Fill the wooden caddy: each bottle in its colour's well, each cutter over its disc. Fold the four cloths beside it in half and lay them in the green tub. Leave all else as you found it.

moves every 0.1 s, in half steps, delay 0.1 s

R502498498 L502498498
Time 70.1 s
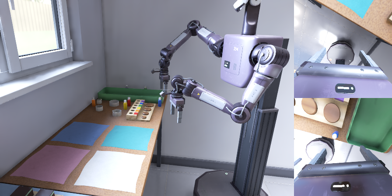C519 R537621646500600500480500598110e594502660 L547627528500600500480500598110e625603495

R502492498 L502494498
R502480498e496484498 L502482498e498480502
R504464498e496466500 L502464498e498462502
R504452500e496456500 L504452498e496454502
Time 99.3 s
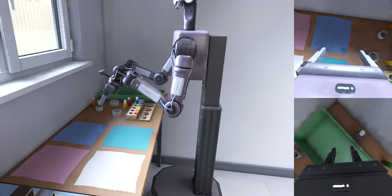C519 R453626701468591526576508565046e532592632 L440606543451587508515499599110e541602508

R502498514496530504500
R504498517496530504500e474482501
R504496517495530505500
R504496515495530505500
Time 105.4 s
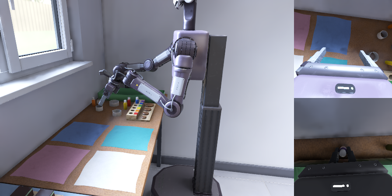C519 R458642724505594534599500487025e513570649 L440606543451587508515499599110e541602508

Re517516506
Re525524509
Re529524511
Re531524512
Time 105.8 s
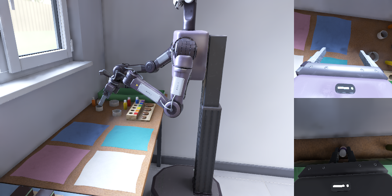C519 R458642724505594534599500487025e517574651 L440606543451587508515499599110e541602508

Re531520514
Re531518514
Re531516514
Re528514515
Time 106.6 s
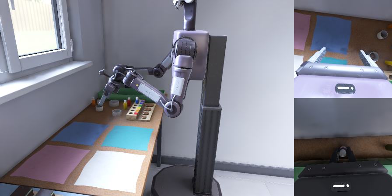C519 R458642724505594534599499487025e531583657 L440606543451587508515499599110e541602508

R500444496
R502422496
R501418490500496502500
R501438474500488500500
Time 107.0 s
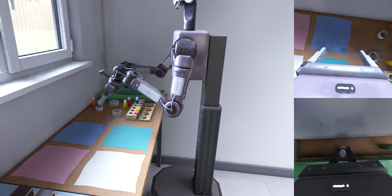C519 R458631723505594534599500487025e534583661 L440606543451587508515499599110e541602508

R503466458500480500500
R504486448500472500500
R505494442500468500500
R511498441500468500500
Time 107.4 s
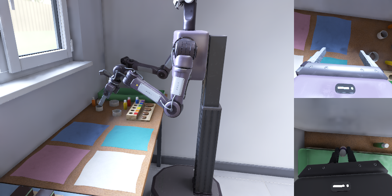C519 R459622716499594534600500502025e540586660 L440606543451587508515499599110e541602508

R517498444500468500500
R519498444500466500500
R520498446500466500500
R519500444500468500500
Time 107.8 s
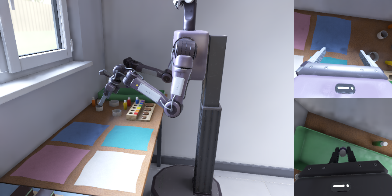C519 R461622703490594533596500527025e549593655 L440606543451587508515499599110e541602508

R519500444500468500500
R519498444500466500500
R521498442500468500500
R528498437500472500500
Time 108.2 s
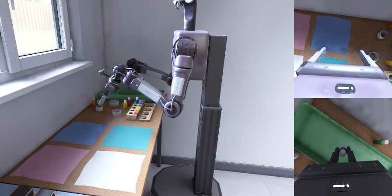C519 R466622691482594529586500551025e557598647 L440606543451587508515499599110e541602508

R535500430500478500500
R541500422500482500500
R546500419500484498500
R548500419500484498500
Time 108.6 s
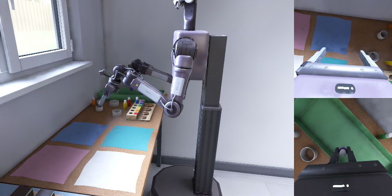C519 R473622676477594526575500566025e568601641 L440606543451587508515499599110e541602508

R548500419500484500500
R548500419498484500500
R544506419498486500500
R530522419500488500500
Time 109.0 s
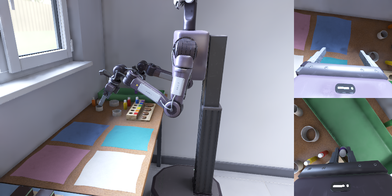C519 R483623658474594523566500575025e583600640 L440606543451587508515499599110e541602508

R517532425500492500500
R509530443500494500500
R504522462
R504510482
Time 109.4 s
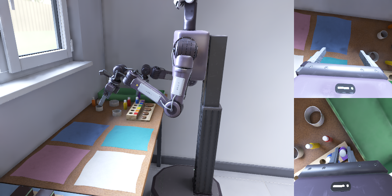C519 R488628642473594522561500579025e589596647 L440606543451587508515499599110e541602508

R503500494
hold
hold
hold
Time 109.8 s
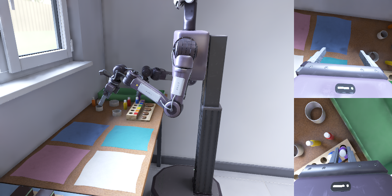C519 R488630640473594521561500579025e589596649 L440606543451587508515499599110e541602508

hold
R500500502
hold
R500498500
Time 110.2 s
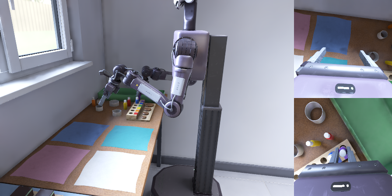C519 R488630640473594521561500579025e589596648 L440606543451587508515499599110e541602508

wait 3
R500502500
R498506500
R498508500
R500508500
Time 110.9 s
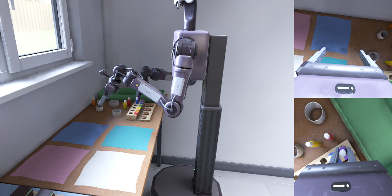C519 R487631641473594521561500579025e589596648 L440606543451587508515499599110e541602508

R500508500
R502508500
R502510498
R502510498
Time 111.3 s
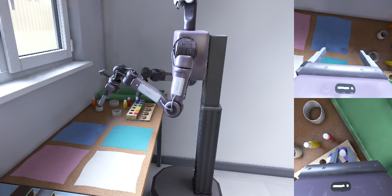C519 R487633641473594521561500579025e589596648 L440606543451587508515499599110e541602508

R502510498
R502508500
R502508500
R502510498
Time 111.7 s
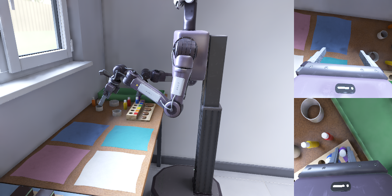C519 R487635641473594521561500579025e590596648 L440606543451587508515499599110e541602508

R502510498
R502508498
R502508498
R502508500
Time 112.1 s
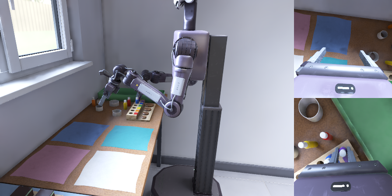C519 R487638641473594521561500579025e590596647 L440606543451587508515499599110e541602508

R502510500
R500510498
R502498498
hold
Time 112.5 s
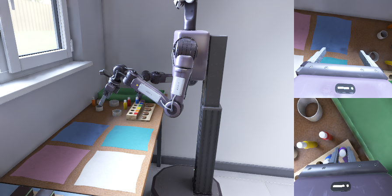C519 R487639641472594521561500579025e590596648 L440606542451587508515499599110e541602508

hold
hold
hold
hold
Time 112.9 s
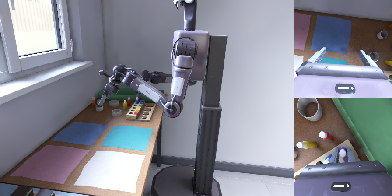C519 R487639641473594521561500579025e590596647 L440606543451587508515499599110e541602508

R500498500500500500513
hold
hold
hold
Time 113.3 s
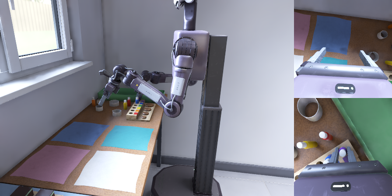C519 R487639641473594521561500579033e590596647 L440606543451587508515499599110e541602508

hold
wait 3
R502476498
R502454500
R503438506500502500500
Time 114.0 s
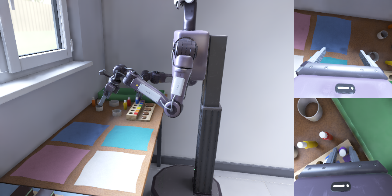C519 R487637641473594521561500579038e590596647 L440606543451587508515499599110e541602508

R506436519500506500500
R510458548500514500500
R515484574498522500500
R520498583500526500500
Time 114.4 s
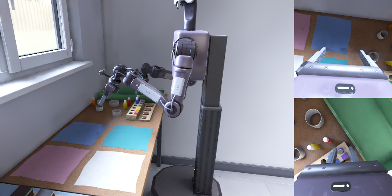C519 R488625646474594522565500576038e589597646 L440606542451587508515499599110e541602508

R521500579500528500500
R516500570500530500500
R511500560502532500500
R512502556502532500500
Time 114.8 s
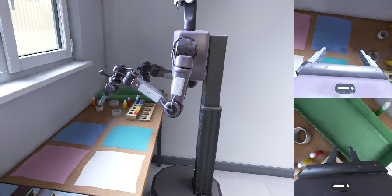C519 R492625663479594526580501561038e589598642 L440606543451587508515499599110e541602508

R514502554500532500500
R514500552500530500500
R512500552502530500500
R512502554502532500500
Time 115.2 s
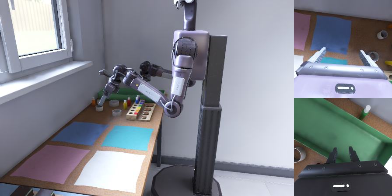C519 R494625676486594530592501540038e587598645 L440606543451587508515499599110e541602508

R512500554500532500500
R512500552500530500500
R514500552500530500500
R515500558500528500500
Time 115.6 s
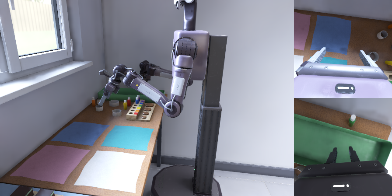C519 R496626688494594533599500517038e584597649 L440606543451587508515499599110e541602508

R515502564500526500500
R516504572502524500500
R517502577502520500500
R515502562500514500500
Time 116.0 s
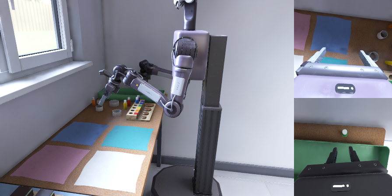C519 R499627700500594533600500498038e579597652 L440606543451587508515499599110e541602508

R509500541500510500500
R506498519
hold
hold
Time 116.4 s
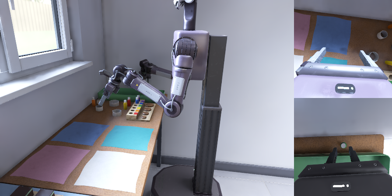C519 R501628713504594533599500488038e575597653 L440606543451587508515499599110e541602508

hold
hold
hold
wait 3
R504506504
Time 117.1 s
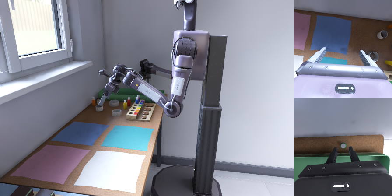C519 R501628713504594533599500488038e575597653 L440606543451587508515499599110e541602508

R505518513
R506528517
R506536515
R503540508
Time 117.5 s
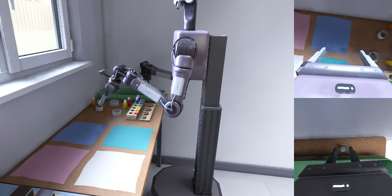C519 R502633716504594533599500488038e574597652 L440606543451587508515499599110e541602508

R502540500
R500532498
R502520498
R502510498
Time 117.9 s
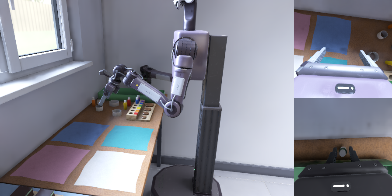C519 R502641717504594533599500488038e573599649 L440606543451587508515499599110e541602508

R502502498
hold
hold
R500498496500500500497
hold
